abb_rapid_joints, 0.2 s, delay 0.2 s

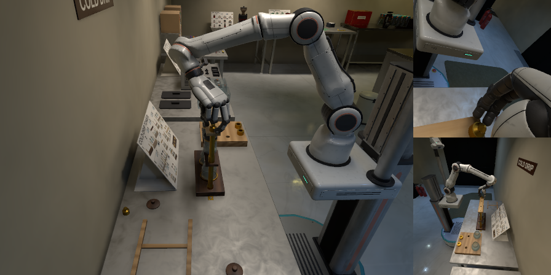R joints 12 27 83 -28 128 162, 531 -50 352, 1 0 -100, -75 66 0, 36, tips 21 38 176, 33 95 178, 8 95 178, -14 57 92, -30 56 82. Torso joints 553. Base. Camera 622 829 840, -7 -85 -53, -100 6 3
MoveAbsJ [11.9,27.1,83.2,-27.8,127.6,162.1], vmax, fine, tool0;
g_MoveTo 35.9;
Set_thumb [21.2,37.6,176.3];
Set_index [33.5,95.0,177.8];
Set_middle [8.5,94.5,178.0];
Set_ring [-13.9,57.3,91.7];
Set_little [-30.3,55.6,82.2];
Set_torso [552.6];
Set_base [0.0,0.0,0.0];

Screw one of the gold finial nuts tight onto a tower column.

MoveAbsJ [2.2,28.1,81.6,-53.2,135.5,124.9], vmax, fine, tool0;
g_MoveTo 36.1;
Set_thumb [21.0,37.6,176.2];
Set_index [33.4,94.9,177.6];
Set_middle [8.4,95.3,178.0];
Set_ring [-13.9,57.3,93.6];
Set_little [-29.7,55.7,84.5];
